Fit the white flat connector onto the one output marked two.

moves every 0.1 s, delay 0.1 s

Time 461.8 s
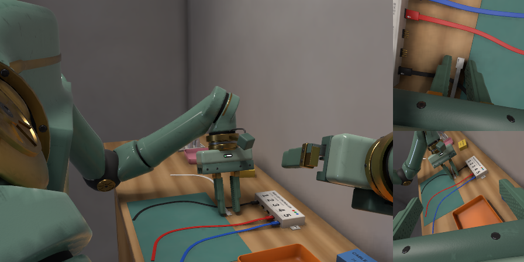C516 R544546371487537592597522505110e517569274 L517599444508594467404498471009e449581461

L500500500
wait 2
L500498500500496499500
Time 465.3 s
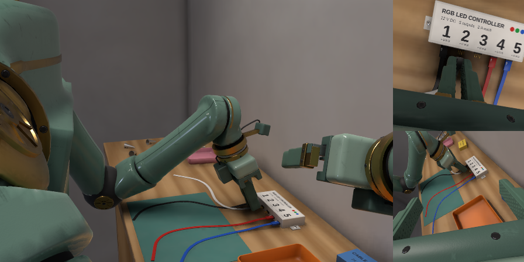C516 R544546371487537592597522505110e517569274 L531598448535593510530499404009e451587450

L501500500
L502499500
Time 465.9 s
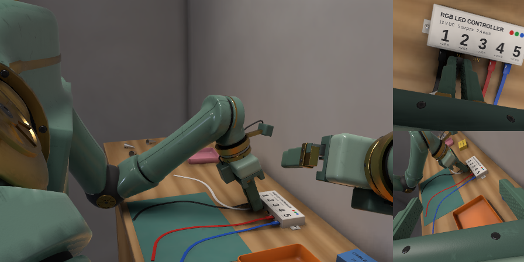C516 R544545371487537592597522505110e517569274 L532598448535593509529498404009e453586450

L506499502
L507499502
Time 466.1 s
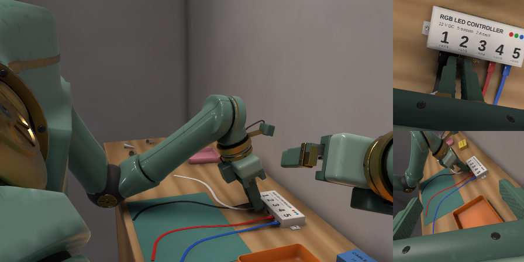C516 R544545371487537592597522505110e517569274 L532598448534594509529498404009e453586450

L506499502
hold
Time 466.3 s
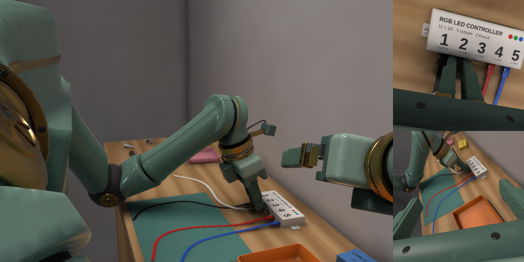C516 R544545371487537592597522505110e517569274 L533598448534594509529498404009e454586450

hold
hold
L503499501
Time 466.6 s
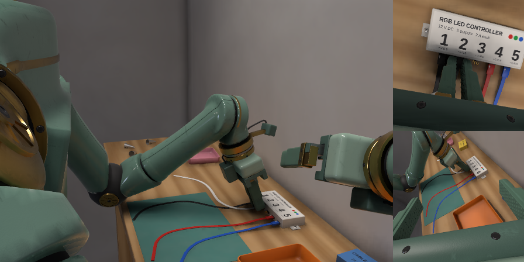C516 R543545371487537592597522505110e517569274 L533598448534594509529498404009e454585450

L500499500
hold
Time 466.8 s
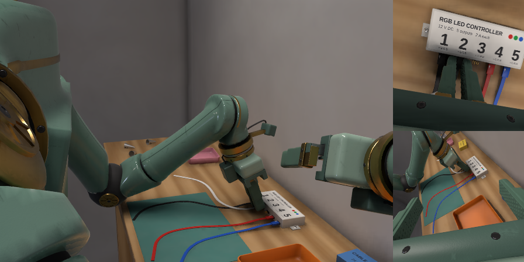C516 R544545371487537592597522505110e517569274 L533598448534594509529498404009e454585450

L499499500
hold
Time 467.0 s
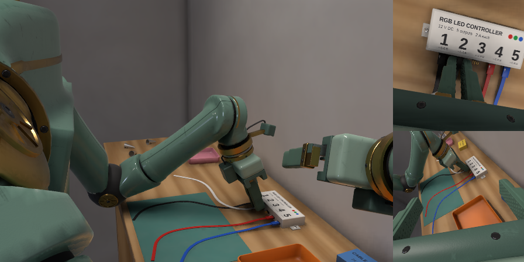C516 R544545371487537592597522505110e517569274 L533598448535593509529498404009e453586450

R500500500 L500499500500500500500
hold
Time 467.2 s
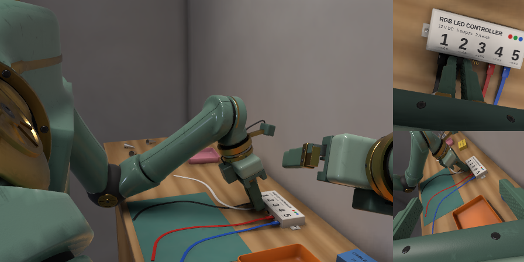C516 R544546371487537592597522505110e517569274 L533598448535593509529498404009e453586451

hold
L499499500
hold
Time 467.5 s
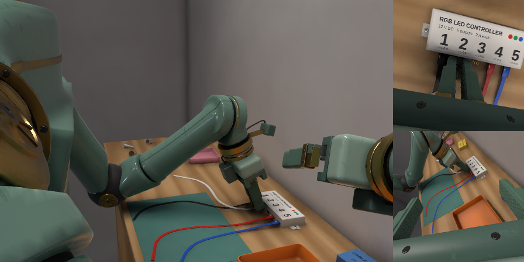C516 R544546371487537592597522505110e517569274 L533598448535593509529498404009e453586451

hold
hold
L499499500500500500510
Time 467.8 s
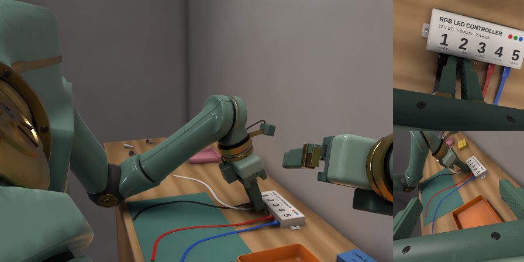C516 R544546371487537592597522505110e517569274 L533598448535593509529498404009e453586451

L499499500500500500504
hold
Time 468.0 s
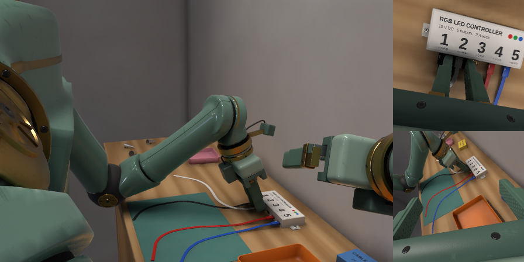C516 R544546371487537592597522505110e517569274 L533598448535593509529498404018e453586451

hold
L499497499
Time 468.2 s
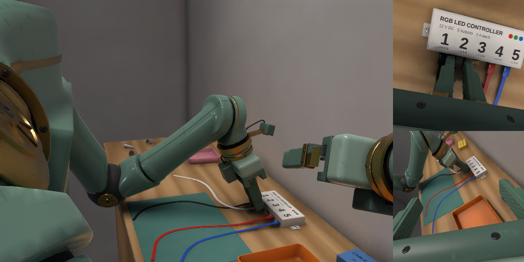C516 R544546371487537592597522505110e517569274 L533598448535593509529498404013e453586451

L497493499
R499499500 L494483498
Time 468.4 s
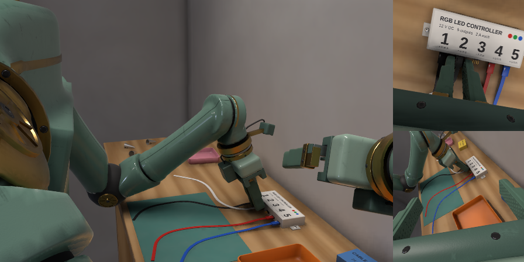C516 R544546371487537592597522505110e517569274 L532597448535593509529498404013e453586451

L490471498e505484525
L488462497500500500540e506467547
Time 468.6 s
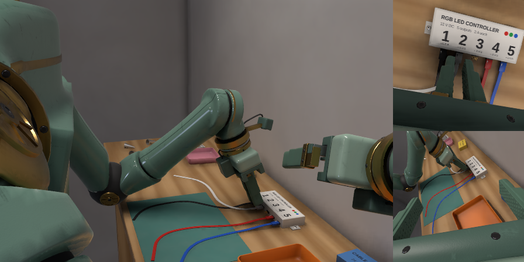C516 R544546371487537592597522505110e517569274 L531593448535593509529498404013e454585451

L487460497500500500540e506453558
L488465498500500501540e505452550
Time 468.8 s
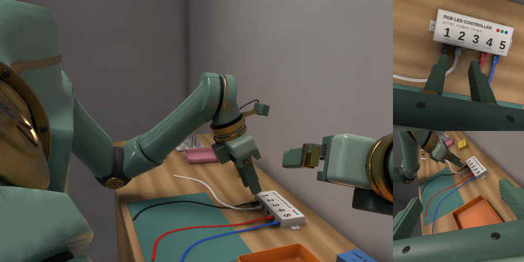C516 R544545371487537592597522505110e517569274 L529585447536593510529499404046e455579460

L491475499500500501540e503460536
L495485499499500501536e501474521
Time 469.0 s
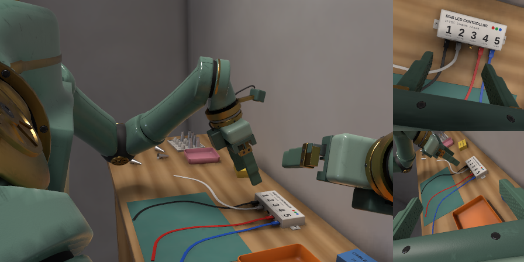C516 R544545371487537592597522505110e517569274 L527578447535593510529499404085e456569471

hold
L499498500
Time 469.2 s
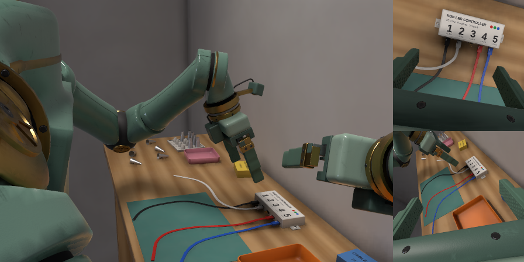C516 R544546371487537592597522505110e517569274 L526576446535593510529499404106e456563476

hold
hold
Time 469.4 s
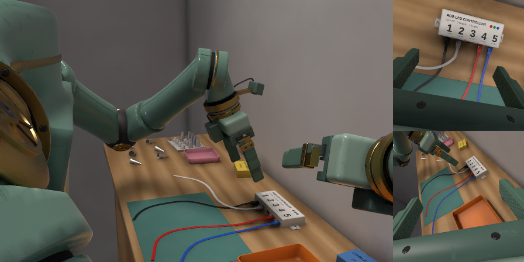C516 R544546371487537592597522505110e517569274 L526576446535593509529499404106e456563476

hold
hold
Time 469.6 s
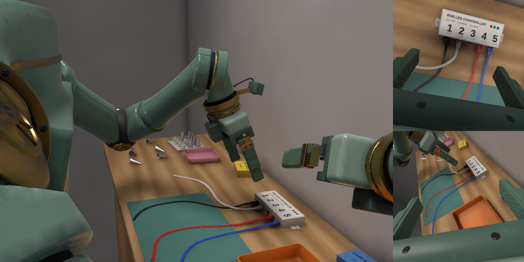C516 R544546371487537592597522505110e517569274 L526576447535593509529498404106e456563476

hold
hold
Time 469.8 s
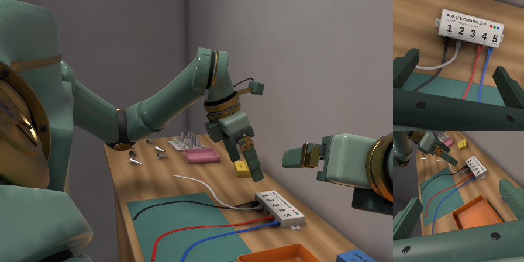C516 R544546371487537592597522505110e517569274 L526576447535593509529498404106e456563476

hold
hold
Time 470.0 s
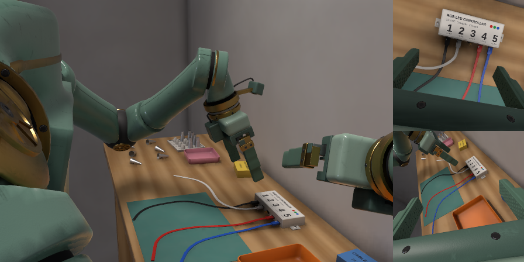C516 R544546371487537592597522505110e517569274 L526576447535593509529498404106e456563476

done
